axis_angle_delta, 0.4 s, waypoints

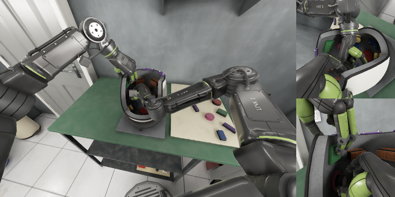R 529 -39 159, 57 55 -61, 82 -46 35, 16, tips 15 26 124, 15 67 125, 7 45 62, -10 43 55, -22 42 51. L 533 -22 248, 42 2 -91, 45 86 22, 26, tips 8 -20 123, 21 -61 125, 6 -61 125, -10 -43 56, -22 -41 51. Base. Camera 105 -20 510, 71 -18 -68, -24 -97 0

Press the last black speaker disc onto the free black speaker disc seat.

right position: 0.0 0.1 0.0; rotation: 1.00 -0.06 0.01 0.3; gripper: 0.1; thumb: 0.1 1.0 -0.2; index: 0.1 -0.9 -0.2; middle: 0.0 0.0 0.0; ring: 0.0 -0.1 0.1; little: 0.0 0.0 0.0
left position: 0.0 -0.1 -0.2; rotation: 0.56 -0.17 -0.81 0.2; gripper: 1.1; thumb: 1.1 -5.5 -2.9; index: -0.1 2.6 -1.2; middle: -0.1 2.5 -1.5; ring: 0.0 0.1 0.0; little: 0.1 0.1 0.1
base: 0.0 0.0 0.0
